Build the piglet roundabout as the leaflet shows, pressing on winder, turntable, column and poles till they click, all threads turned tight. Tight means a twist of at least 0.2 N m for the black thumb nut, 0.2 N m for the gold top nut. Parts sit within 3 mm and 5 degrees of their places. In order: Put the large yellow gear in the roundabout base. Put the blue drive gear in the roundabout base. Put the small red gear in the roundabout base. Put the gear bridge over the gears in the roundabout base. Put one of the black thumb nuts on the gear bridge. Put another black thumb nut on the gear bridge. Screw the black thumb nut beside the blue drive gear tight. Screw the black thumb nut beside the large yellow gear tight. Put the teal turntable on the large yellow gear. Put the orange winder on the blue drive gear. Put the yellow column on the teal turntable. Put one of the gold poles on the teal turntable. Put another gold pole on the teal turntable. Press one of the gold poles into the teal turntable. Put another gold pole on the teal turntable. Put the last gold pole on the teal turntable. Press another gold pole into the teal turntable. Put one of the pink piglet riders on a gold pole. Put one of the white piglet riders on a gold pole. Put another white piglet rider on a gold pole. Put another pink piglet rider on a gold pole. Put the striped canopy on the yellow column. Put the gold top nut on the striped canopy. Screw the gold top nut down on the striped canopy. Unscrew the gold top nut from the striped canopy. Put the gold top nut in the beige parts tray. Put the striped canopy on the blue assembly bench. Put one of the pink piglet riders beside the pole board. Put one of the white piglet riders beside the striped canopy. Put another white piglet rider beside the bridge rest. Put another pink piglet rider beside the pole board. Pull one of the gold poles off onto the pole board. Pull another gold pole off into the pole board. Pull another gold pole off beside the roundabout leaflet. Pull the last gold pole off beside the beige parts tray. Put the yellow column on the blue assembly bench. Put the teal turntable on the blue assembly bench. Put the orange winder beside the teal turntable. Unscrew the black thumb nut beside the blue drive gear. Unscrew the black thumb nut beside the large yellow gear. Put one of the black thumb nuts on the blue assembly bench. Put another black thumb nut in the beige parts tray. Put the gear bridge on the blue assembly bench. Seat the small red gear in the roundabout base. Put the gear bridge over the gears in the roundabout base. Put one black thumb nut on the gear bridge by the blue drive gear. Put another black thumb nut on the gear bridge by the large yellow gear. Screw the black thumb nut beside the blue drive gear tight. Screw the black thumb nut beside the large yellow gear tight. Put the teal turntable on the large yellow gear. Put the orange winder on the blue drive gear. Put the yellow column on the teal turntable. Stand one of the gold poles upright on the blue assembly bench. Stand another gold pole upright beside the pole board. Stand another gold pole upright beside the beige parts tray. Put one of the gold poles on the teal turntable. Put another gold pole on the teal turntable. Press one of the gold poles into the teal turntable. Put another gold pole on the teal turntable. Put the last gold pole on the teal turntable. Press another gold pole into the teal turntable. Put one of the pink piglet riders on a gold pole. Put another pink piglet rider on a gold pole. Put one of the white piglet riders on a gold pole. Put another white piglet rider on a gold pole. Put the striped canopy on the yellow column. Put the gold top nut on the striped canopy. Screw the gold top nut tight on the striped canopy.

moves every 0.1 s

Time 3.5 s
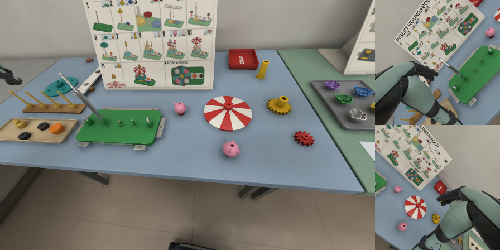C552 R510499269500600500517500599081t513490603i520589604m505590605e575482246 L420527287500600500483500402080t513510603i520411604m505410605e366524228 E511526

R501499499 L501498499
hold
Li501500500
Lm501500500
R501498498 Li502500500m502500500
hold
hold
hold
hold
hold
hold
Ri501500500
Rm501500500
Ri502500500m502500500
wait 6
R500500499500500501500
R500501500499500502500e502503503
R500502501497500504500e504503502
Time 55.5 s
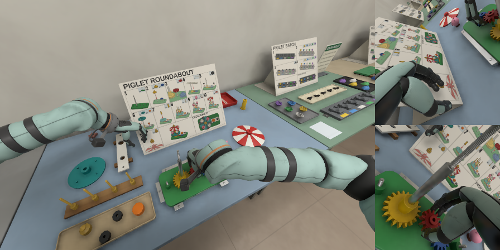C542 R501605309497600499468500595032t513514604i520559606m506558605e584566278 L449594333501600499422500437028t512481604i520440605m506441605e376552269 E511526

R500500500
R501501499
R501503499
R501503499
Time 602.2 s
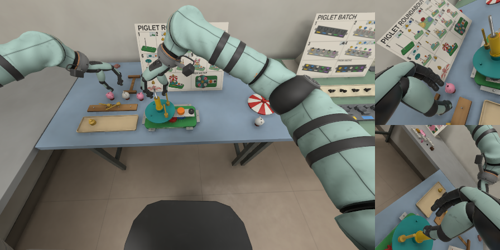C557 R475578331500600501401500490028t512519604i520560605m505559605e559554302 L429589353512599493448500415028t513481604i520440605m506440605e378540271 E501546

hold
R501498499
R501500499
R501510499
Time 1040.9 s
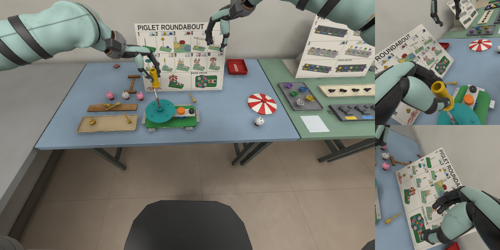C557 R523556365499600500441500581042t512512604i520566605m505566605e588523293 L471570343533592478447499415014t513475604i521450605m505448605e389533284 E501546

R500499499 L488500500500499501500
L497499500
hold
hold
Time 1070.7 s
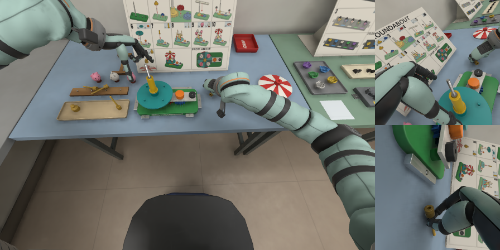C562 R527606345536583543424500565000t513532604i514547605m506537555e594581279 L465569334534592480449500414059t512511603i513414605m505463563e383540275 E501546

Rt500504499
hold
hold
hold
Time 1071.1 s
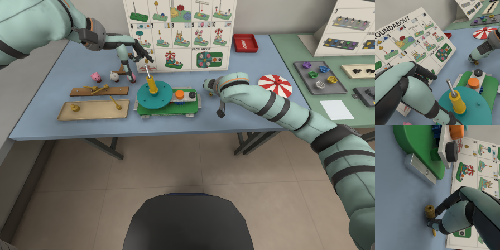C562 R527606345536583543424500565000t512533604i514547605m506537556e594581279 L465569334534592480450500414059t512511603i513414605m505463563e383540275 E501546

hold
R501499499
hold
hold
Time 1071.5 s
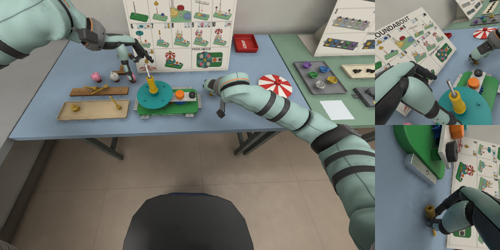C562 R527607345536583543424500565000t512533604i514547605m506537556e594581279 L465569334534592480450500414059t512511603i513414605m505463563e383540275 E501546

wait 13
Rt501502499i500497499
Rt500501500i500499500
Rt500499500i500501500
Rt500499500i500502500
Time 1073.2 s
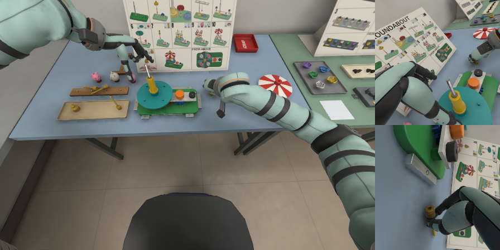C562 R527607345536583543424500565000t512532604i514548606m506537556e594581279 L465569334534592480450500414059t512511603i513414605m505463563e383540275 E501546

Rt500498500i500502500
Rt500497500i500503500
Rt500495500i499506500m500500502
Rt500495500i499507500m500501503
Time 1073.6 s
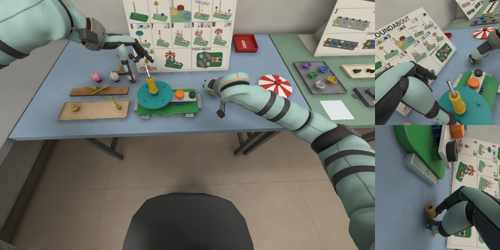C562 R527607345536583543424500565004t512528604i513552605m506537557e594581279 L465569334534592480450500414059t512511603i513414605m505463563e383540275 E501546

Ri499506500
Ri499503500m500500502
Ri499500500m500500502
R500498499t501499500i500499500
Rm500500502
Ri500499500
hold
Rm499500501
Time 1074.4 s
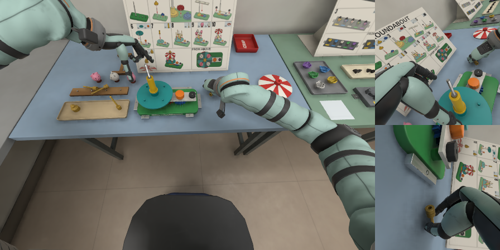C562 R527607345536583543424500565009t513525604i513554605m505537561e594581279 L465569334534592480450500414059t512511603i513414605m505463563e383540275 E501546

hold
Rm500499501
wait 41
R500497499498502502500
R500495500494504505500
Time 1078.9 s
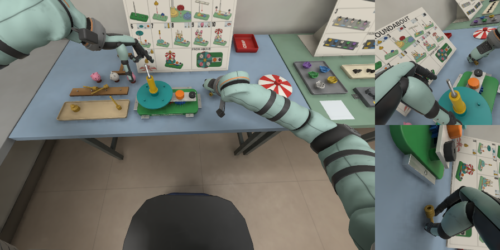C562 R527606345535585540425500566008t513525604i513554605m506536562e594581279 L465569334534592480450500414059t512511603i513414605m505463563e383540275 E501546

R501496500490503508500
R502497500488501510500
R502497501488500512500
R503497501488500512500
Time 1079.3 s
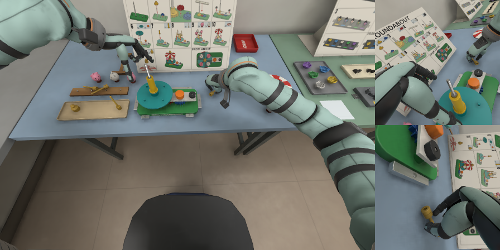C562 R527606345522595524426500567008t513525604i513554605m506536562e595579280 L465569334534592480450500414059t512511603i513414605m505463563e383540275 E501546

R503497501487500512500
R502497501487500512500
R502498501488500511500
R502499501488500511500
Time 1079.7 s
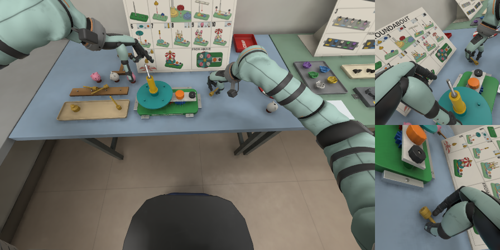C562 R527606346505600504426501567008t513525604i513554605m506536562e596577280 L465569334534592480450500414059t512511603i513414605m505463563e383540274 E501546

R502498501488501512500
R502498501488501512500
R502498501487500511500
R502499501487500511500
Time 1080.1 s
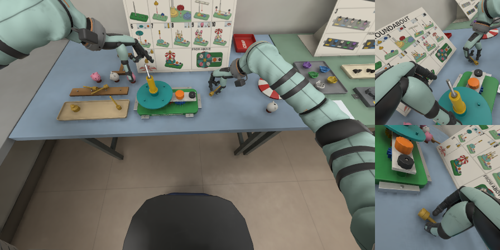C562 R527605346487598485426501568008t513525604i513554605m506536562e595577280 L465569334534592480450500414059t512511603i513414605m505463563e383540274 E501546

R502499501488500512500
R502499500488500512500
R502500500488500511500
R502500501488500511500
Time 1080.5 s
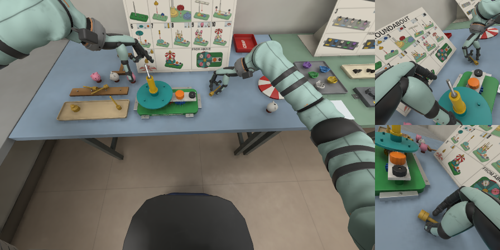C562 R527606346470589467426500568008t513525604i513554605m506536562e593577281 L465569334534592480450500414059t512511603i513414605m505463563e383540274 E501546

R502500501487500512500
R502500500487500512500
R502500500488500511500
R502500500489500510500
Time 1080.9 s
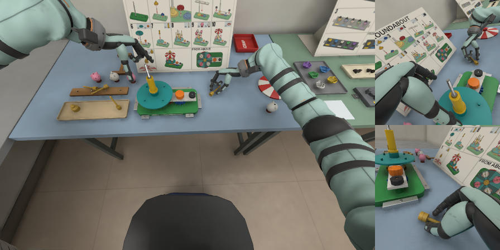C562 R528606346455575451426500567008t513525604i513554605m506536562e589578283 L465569334534592480450500414059t512511603i513414605m505463563e383540274 E501546

R501499500493500506500
R500499499
hold
hold
hold
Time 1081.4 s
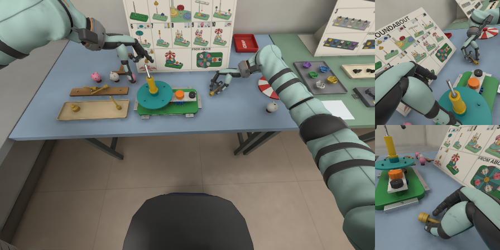C562 R528606346453571448426500567008t513525604i513554605m506536562e587578284 L465569334534592480450500414059t512511603i513414605m505463563e383540274 E501546

hold
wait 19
R500500499
R500502499
hold
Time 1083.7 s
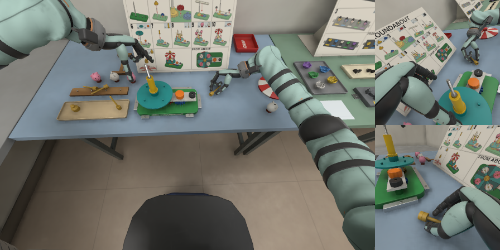C562 R528607346453571448426500567008t513525604i513554605m506536562e587579284 L465569334534592480450500414059t512511603i513414605m505463563e383540274 E501546

hold
R501499498500499500500
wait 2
R500499499
Ri500499500
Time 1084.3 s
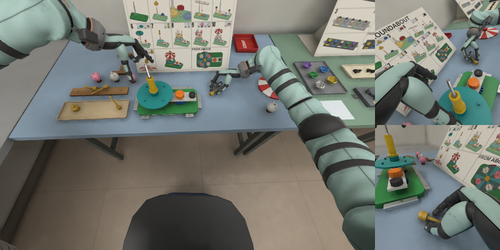C562 R528607346453571447426500567008t513525604i513554605m506536562e586578284 L465569334534592480450500414059t512511603i513414605m505463563e383540274 E501546

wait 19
Ri500498500
Rt499504500i500495500
hold
Rt500504500i501494500
Rt500504500i501494500
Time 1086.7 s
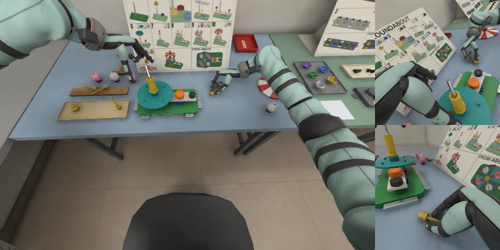C562 R528607346453571447426500567003t513528604i513550606m506536562e586578284 L465569334534592480450500414059t512511603i513414605m505463563e383540275 E501546

Rt500504500i501494500
Rt499504500i500494499
Rt499504500i500496499
Rt500503499i501495498
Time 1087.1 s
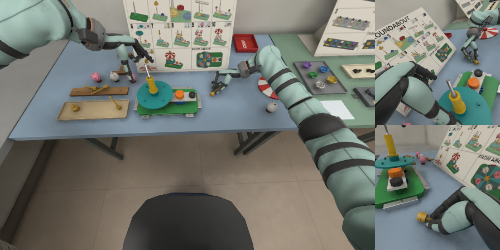C562 R528607346453571447426501567000t513530605i514545606m506536562e586578284 L465569334534592480450500414059t512511603i513414605m505463563e383540275 E501546

Rt500507497i502492497m500500498
Rt500511496i502488496m500500497
R500488498501500500500t500508497i501493497
R500476498502500499500t499505499i500496499m500500497
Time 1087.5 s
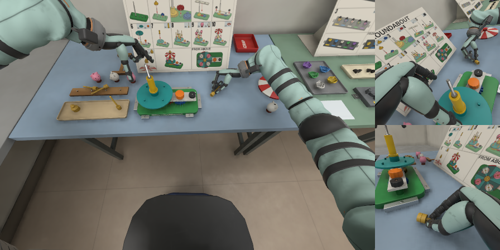C562 R528605346454571448425500567000t513531604i514544606m506537560e587578284 L465569334534592480449500414059t512511603i513414605m505463563e383540274 E501546

R500475499506501495500t501505498i501495498m500500497
R501481499511501491500t501506498i501494498
R501487499513500488500t501507498i501492497m500500497
R501490499513500488500t501508497i501492497
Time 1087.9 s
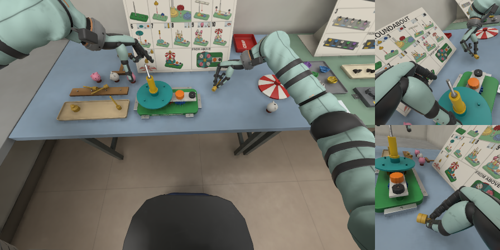C562 R528598347463583459426500567000t513530604i514544606m506537556e592574284 L465569334534592480449500414059t512511603i513414605m505463563e383540274 E501546

R501491498514500488500t501507498m500500498
R501491498514500488500t501508497m500501498
R500491499513500488500t502509497i502491497
R501492499513500488500t502511496i502490496
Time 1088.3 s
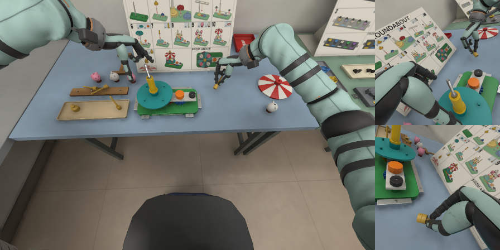C562 R529595347480595478426500568000t513531604i514544606m506537554e596571283 L465569334534592480449500414059t512511603i513414605m505463563e383540274 E501546

R501493499514500488500t501507498i501493497m500500499
R502494499514500488500t501508498i500492497
R502495499514500488500t501504499i500496499
R502496500514500488500t501506498i501494498m500500501
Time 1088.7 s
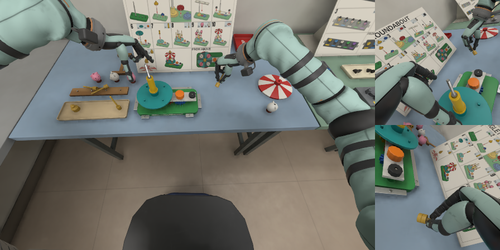C562 R530593348498600499426499568000t513531604i514545606m506537553e598569282 L465569334534592480449500414059t512511603i513414605m505463563e383540274 E501546

R502497500513500487500t501504499i501495498
R502498500513500487500m500500502
R503499500514500488500m500500502
R503500500514500488500
